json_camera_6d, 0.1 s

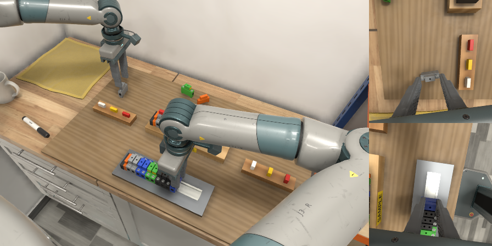R -18 157 742, -3 63 77, -43 69 -58, 25. L -234 -163 979, -4 64 77, -29 73 -62, 44. Base. Camera 748, 4 -64 -77
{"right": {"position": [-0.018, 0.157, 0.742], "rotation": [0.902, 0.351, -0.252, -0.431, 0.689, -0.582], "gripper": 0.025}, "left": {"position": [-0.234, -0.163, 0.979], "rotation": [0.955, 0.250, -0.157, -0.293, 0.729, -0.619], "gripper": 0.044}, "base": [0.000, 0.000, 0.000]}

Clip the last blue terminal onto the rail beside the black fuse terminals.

{"right": {"position": [-0.019, 0.166, 0.753], "rotation": [0.902, 0.350, -0.254, -0.431, 0.686, -0.586], "gripper": 0.000}, "left": {"position": [-0.233, -0.163, 0.980], "rotation": [0.955, 0.251, -0.157, -0.293, 0.728, -0.620], "gripper": 0.044}, "base": [0.000, 0.000, 0.000]}
